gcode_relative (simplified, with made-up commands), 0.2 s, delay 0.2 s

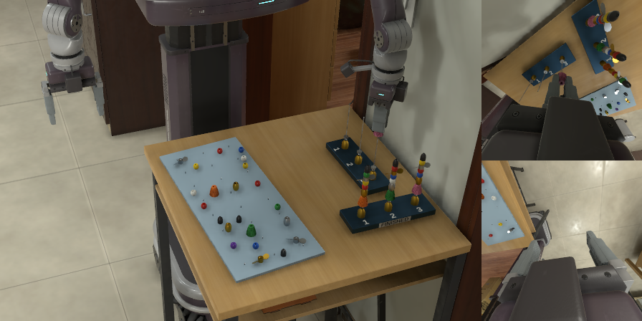R 316 -441 1025, 0 0 -100, 0 -100 0, 94. L 516 207 976, -1 0 -100, 74 -68 -1, 13. Camera 1734 -584 1937, -75 28 -60, 34 94 1

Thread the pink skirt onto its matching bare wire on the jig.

T2 G91 G1 X0.1 Y-0.6 Z-24.2 A0.0 B0.0 C0.0 S10.2
